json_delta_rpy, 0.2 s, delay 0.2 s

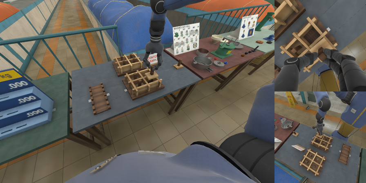R 678 -198 199, 0 -2 -100, -48 -88 2, 13, tips 0 -18 176, 15 18 178, -15 17 177. Base. Camera 132 -15 597, 63 -9 -77, -14 -99 0

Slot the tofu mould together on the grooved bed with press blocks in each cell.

{"arm": {"position": {"x": -0.5, "y": 0.0, "z": 0.3}, "grip": 0.00}}
